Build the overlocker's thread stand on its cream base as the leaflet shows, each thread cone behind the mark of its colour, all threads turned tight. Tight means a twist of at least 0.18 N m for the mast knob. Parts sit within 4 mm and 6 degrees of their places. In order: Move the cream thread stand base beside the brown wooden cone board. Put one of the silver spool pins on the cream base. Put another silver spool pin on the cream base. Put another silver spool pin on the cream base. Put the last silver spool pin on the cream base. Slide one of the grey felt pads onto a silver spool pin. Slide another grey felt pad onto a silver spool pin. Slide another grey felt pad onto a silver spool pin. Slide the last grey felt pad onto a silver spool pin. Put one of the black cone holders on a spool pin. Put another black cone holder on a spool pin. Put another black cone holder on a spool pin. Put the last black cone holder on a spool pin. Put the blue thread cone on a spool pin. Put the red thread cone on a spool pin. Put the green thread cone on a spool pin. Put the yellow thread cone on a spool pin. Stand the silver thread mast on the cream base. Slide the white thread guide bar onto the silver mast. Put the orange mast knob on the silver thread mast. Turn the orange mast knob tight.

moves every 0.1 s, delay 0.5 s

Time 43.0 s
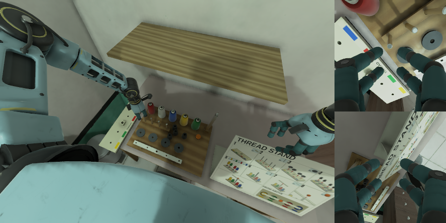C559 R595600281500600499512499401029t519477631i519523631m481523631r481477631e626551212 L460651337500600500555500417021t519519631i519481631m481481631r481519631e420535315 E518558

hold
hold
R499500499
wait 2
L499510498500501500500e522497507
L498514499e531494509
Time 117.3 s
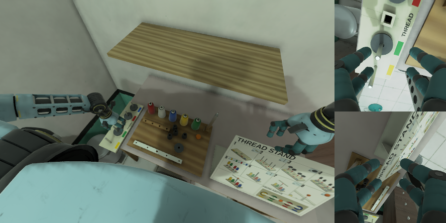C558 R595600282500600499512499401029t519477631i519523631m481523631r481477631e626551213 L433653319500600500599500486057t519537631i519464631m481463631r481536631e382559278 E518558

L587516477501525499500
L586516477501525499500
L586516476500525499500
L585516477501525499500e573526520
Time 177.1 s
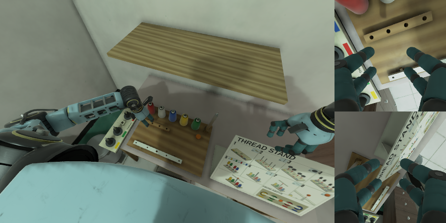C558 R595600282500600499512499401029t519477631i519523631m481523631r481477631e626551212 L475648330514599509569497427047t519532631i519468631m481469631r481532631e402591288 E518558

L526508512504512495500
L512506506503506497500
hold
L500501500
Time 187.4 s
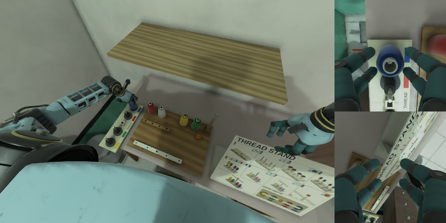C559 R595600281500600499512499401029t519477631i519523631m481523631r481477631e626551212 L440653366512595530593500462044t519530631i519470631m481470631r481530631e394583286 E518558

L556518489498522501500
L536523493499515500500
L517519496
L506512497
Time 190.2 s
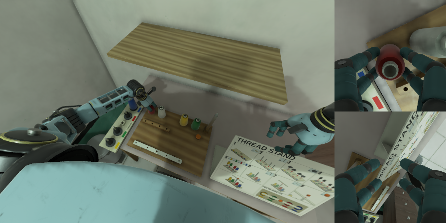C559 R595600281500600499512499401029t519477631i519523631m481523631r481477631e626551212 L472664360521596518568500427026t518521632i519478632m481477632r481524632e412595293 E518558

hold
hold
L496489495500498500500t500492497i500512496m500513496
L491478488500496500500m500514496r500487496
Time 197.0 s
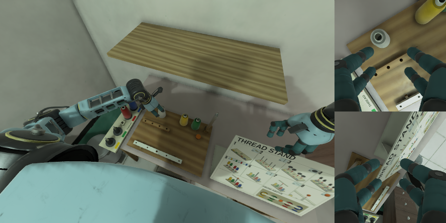C558 R595600282500600499512499401029t519477631i519523631m481523631r481477631e626551212 L491642340532593520555499417049t519533631i519467631m481468631r481532631e409594292 E518558

L576504487502526493500e563503510
L560508490502521494500
L542512493501515496500
L522511496
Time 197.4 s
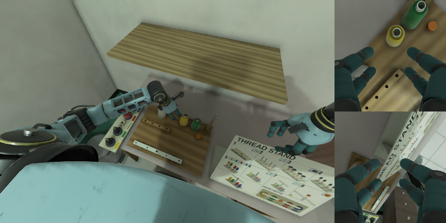C559 R595600281500600499512499401029t519477631i519523631m481523631r481477631e626551212 L517643336542590511528499404049t519533631i519467631m481468631r481532631e427599298 E518558

L509507498
hold
hold
hold
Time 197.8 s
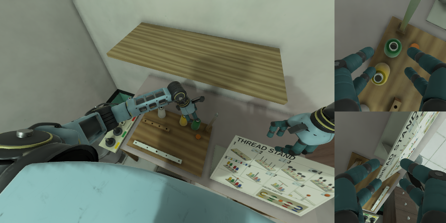C559 R595600281500600499512499401029t519477631i519523631m481523631r481477631e626551212 L539645332549587500501500400049t519533631i519467631m481468631r481532631e444600301 E518558

L499500499
hold
hold
hold
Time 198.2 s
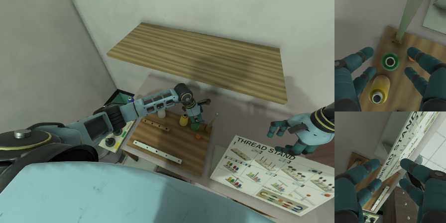C559 R595600281500600499512499401029t519477631i519523631m481523631r481477631e626551212 L544647332550587498496500400049t519533631i519467631m481468631r481532631e446600301 E518558

L497500500
hold
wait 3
L499510499
L499522499
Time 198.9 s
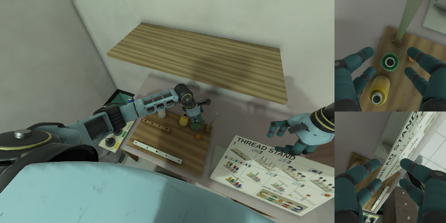C559 R595600281500600499512499401029t519477631i519523631m481523631r481477631e626551212 L544648332550587498496500400049t519533631i519467631m481468631r481532631e446600301 E518558

L499533499
L499538499
L498536499
L498531499
L498521499
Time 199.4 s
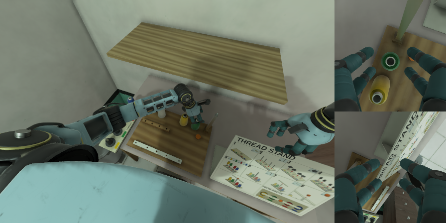C558 R595600281500600499512499401029t519477631i519523631m481523631r481477631e626551212 L543649332550587498496500400049t519533631i519467631m481468631r481532631e446600300 E518558

hold
hold
Lt500495500i500505500m500505500r500495500
hold
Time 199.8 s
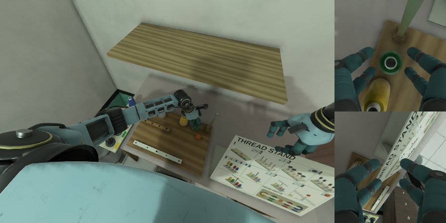C559 R595600281500600499512499401029t519477631i519523631m481523631r481477631e626551212 L544660331550587497496499400049t519533631i519467631m481468631r481532631e448602298 E518558

Lt500495500i500505500m500505500r500495500
Lt500495500i500505500m500505500r500495500
Lt500495500i500505500m500506500r500495500
Lt500495500i500505500r500495500
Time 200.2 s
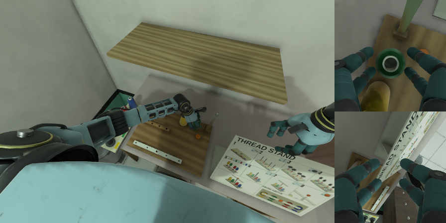C558 R595600281500600499512499401029t519477631i519523631m481523631r481477631e626551212 L543664332550587498496500400049t519533631i519468631m481468631r481532631e449602297 E518558

Lt500495500i500505500m500506500r500495500
Lt500495500i500505500m500501500r500499500
Lt500501500i500502500
Lt500496499i500506498m500508498r500493498
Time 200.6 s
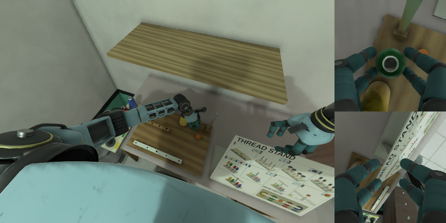C558 R595600281500600499512499401029t519477631i519523631m481523631r481477631e626551212 L543664331550587498496500400037t519526631i519473631m481473631r481527631e449602297 E518558

Lt500492497i500512496m500515495r500486496
Lr500487496
Lm500513496
Lr500487496
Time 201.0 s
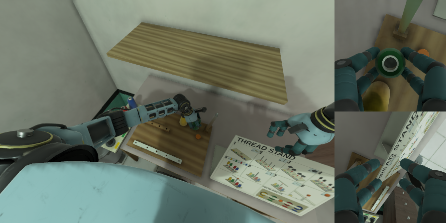C558 R595600281500600499512499401029t519477631i519523631m481523631r481477631e626551212 L543664331550587498496500400029t519522631i519477631m481475632r481524631e449602297 E518558

Li500511497m500513496
Lm500514496
Lt500492498i500512496
Lr500486496
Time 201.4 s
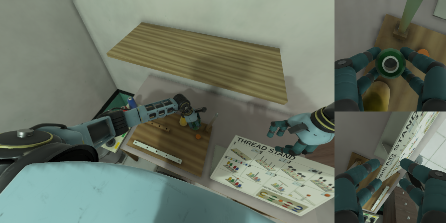C559 R595600281500600499512499401029t519477631i519523631m481523631r481477631e626551212 L543664332550587498496500400027t519522631i519479631m481477631r481523631e449602297 E518558

hold
L499497499i500513496m500515495
L498485499t499491497r500485495
L495471496500499499500m500516495e489499502
L482459487500494499500i500514496
L466456475500490500500r500484495
L451461464500485500500t500490497i500515495m500517494
L440467458500481500500
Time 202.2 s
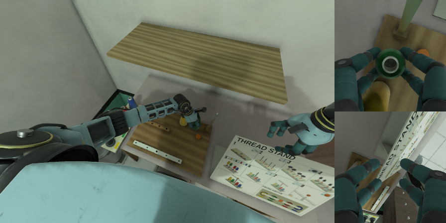C559 R595600281500600499512499401029t519477631i519523631m481523631r481477631e626551212 L543664331550587498496500400026t519521630i519479630m481477631r481523631e449602297 E518558

L432474459500479500500e429500471
L426479465499478500500
L422483477499478500500
L419486488499478500500
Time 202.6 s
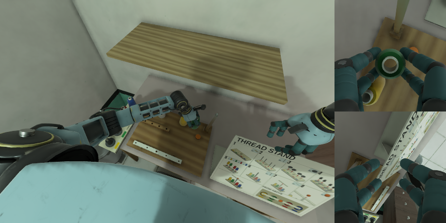C559 R595600281500600499512499401029t519477631i519523631m481523631r481477631e626551212 L536651326550586502504500400026t519521630i519479631m481477631r481523631e437603296 E518558

L418489499499478500500
L417491507499478501500
L417492512500478501500
L417493514500479501500
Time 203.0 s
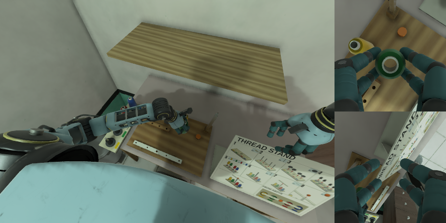C558 R595600282500600499512499401029t519477631i519523631m481523631r481477631e626551212 L515644316549586514527500404026t519521630i519479631m481477631r481523631e415602287 E518558

L417494514500479501500
L418494511500479500500
L418495508500479500500
L419496504500480500500
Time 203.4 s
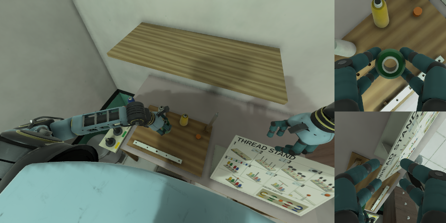C558 R595600282500600499512499401029t519477631i519523631m481523631r481477631e626551212 L490641317544586524549499413026t519521630i519479631m481477631r481523631e394587280 E518558

L418497500499480501500e503416489
L417497497499479501500e499443470
L416498495499479501500e494465456
L420500494500479500500e492480452
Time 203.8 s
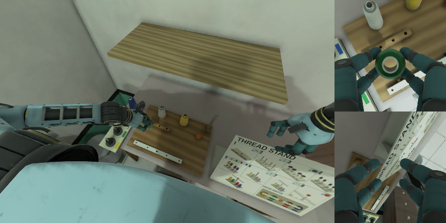C558 R595600282500600499512499401029t519477631i519523631m481523631r481477631e627551213 L465639322538586534567500426026t519521630i519479631m481477631r481523631e382555279 E518558

L435504495500483500500e492493459
L454508496500487500500e494503473
L474508497e496506485
Le497504492
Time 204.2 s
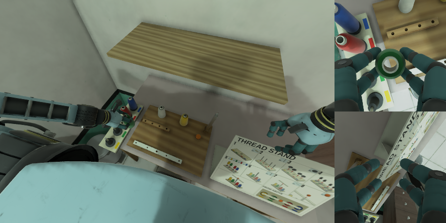C559 R595600282500600499512499401029t519477631i519523631m481523631r481477631e626551212 L440639322530586540581500441026t519521630i519479631m481477631r481523631e382532273 E518558

hold
hold
hold
hold
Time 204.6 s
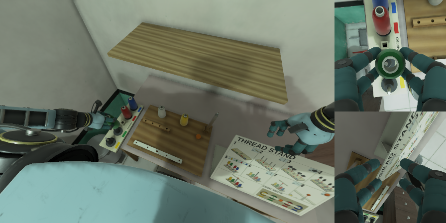C558 R595600282500600499512499401029t519477631i519523631m481523631r481477631e627551213 L423640321524586545589499455026t519521630i519479631m481477631r481523631e380531263 E518558

hold
hold
hold
hold
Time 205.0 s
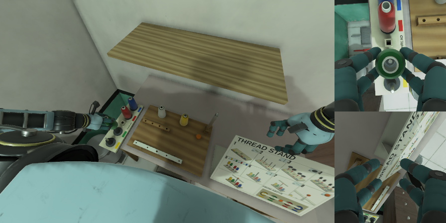C558 R595600282500600499512499401029t519477631i519523631m481523631r481477631e626551213 L422641321523586545590500456026t519521630i519479631m481477631r481523631e380532262 E518558

hold
L499499499504500498500
L499499500507500496500
L500499500510500494500
L501500499510500494500
L503501498507500495500
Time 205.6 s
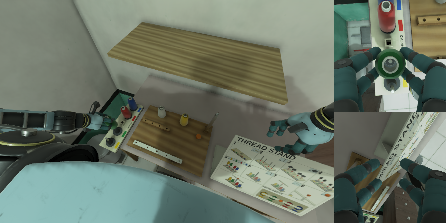C558 R595600282500600499512499401029t519477631i519523631m481523631r481477631e626551213 L422641321523587545590500456026t519521630i519479631m481477631r481523631e380532262 E518558

hold
hold
hold
L500499500
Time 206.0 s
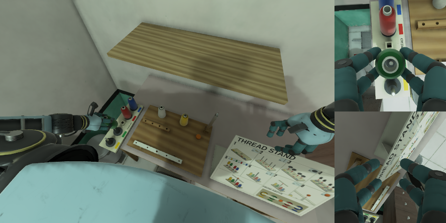C558 R595600282500600499512499401029t519477631i519523631m481523631r481477631e626551213 L422641321526582552590499456026t519521630i519479631m481477631r481523631e378538252 E518558

hold
L499499499501500500500
L499501498502500500500
L498504498504500499500
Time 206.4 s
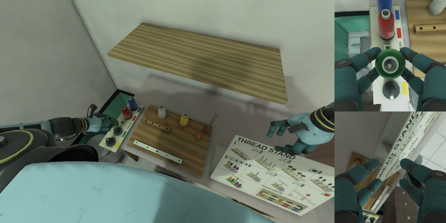C558 R595600282500600499512499401029t519477631i519523631m481523631r481477631e626551213 L422641321528579554590498456026t519521630i519479631m481477631r481523631e377542248 E518558

L499507497
L500510498
L500516498
L500522499
L500530499
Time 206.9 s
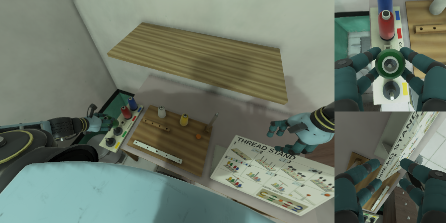C558 R595600282500600499512499401029t519477631i519523631m481523631r481477631e626551213 L422641321528579555590499456026t519521630i519479631m481477631r481523631e377543246 E518558

L500530499
L500522499
L499515497
hold
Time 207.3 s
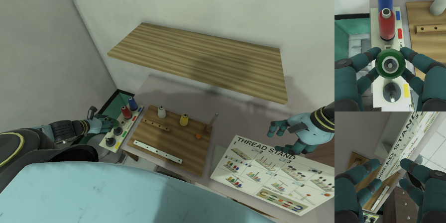C558 R595600282500600499512499401029t519477631i519523631m481523631r481477631e626551213 L422645321529577557590499456026t519521630i519479631m481477631r481523631e377550244 E518558

R497500502500500499500 L497513499
R497499503
hold
L497510499
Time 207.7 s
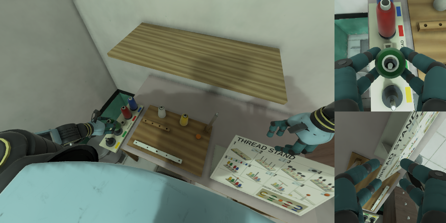C558 R595600282500600500512500401029t519477631i519523631m481523631r481477631e626551214 L422651322529576558589500455026t519521630i519479631m481477630r481522630e377556244 E518558

L499505499
L499500499
L499497500496501501500e498490507
L498495501494502502500
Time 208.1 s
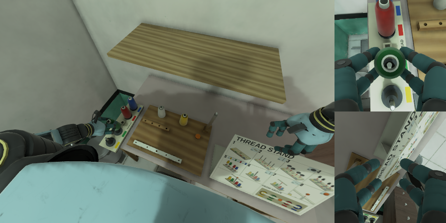C558 R595600282501600500512500401029t519477631i519523631m481523631r481477631e626551214 L422651322529576558589500455027t520521630i519478631m481477630r481521630e377557243 E518558

L498495500492504503500
L499495499491505504500
L500497499490506505500
L501498499491506504500
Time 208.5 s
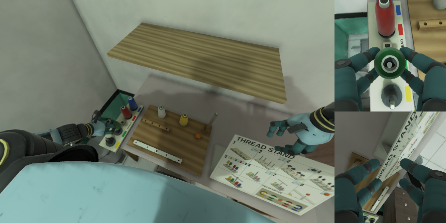C558 R595600282501600500512500401029t519477631i519523631m481523631r481477631e626551213 L422651321529577557590500455027t520521630i519478631m481477630r481521630e377555243 E518558

L501500499493504503500
hold
hold
hold
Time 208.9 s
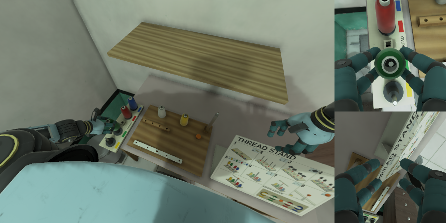C558 R595599282501600500512499401029t519477631i519523631m481523631r481477631e627551213 L422649321528582550588499452027t519521630i519478630m481477630r481522630e377548251 E518558

hold
hold
L500502499
L500506499
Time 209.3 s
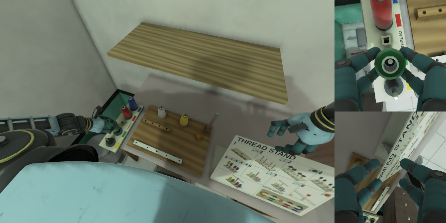C558 R595600282501600500512499401029t519477631i519523631m481523631r481477631e626551213 L422650320528586542586498448027t519521630i519478630m481477630r481522630e377545256 E518558

L500509499
L500511499
L500514499
L500517499
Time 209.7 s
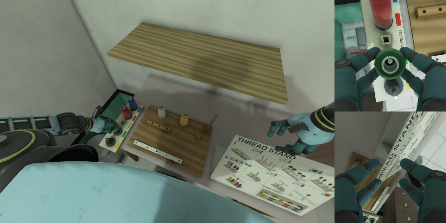C558 R595600282501600500512499401029t519477631i519523631m481523631r481477631e626551213 L422650321527586542586498448027t519521630i519478630m481477630r481522630e377545257 E518558

L501519498
L500518499t499493498i500512496m500513496r500488496
L500513498500501500500t500498499i500504499m500504499r500496499
L500507499t500501500i500499500m500499500r500501500
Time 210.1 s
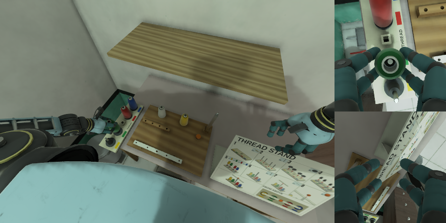C558 R595600282501600500512499401029t519477631i519523631m481523631r481477631e627551213 L422653321528586542586498448027t519521630i519478630m481477630r481522630e377547258 E518558

Lt500503500i500497500m500497500r500503500
Lt500505500i500495500m500495500r500505500
Lt500508500i500492500m500492500r500508500
Lm500494500
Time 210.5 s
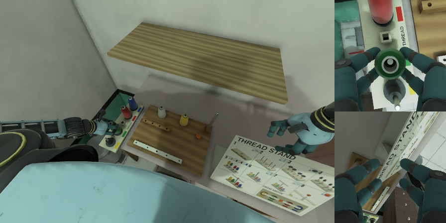C558 R595600282501600500512499401029t519477631i519523631m481523631r481477631e627551213 L422658321528586542586498448027t519522630i519478631m481477630r481522630e377551260 E518558

Li500496500m500497500
Lt499502501
hold
hold
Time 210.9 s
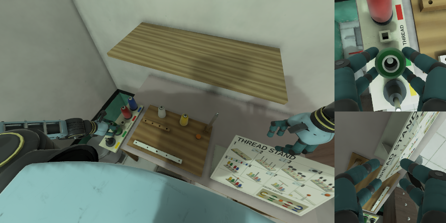C558 R595600282501600500512499401029t519477631i519523631m481523631r481477631e626551213 L422659321528586542585498448038t519527630i519473631m481472631r481527631e377552261 E518558

L500486499
L500470499
L505451499
L513439501499500501500
L531440504
L550450508497502502500
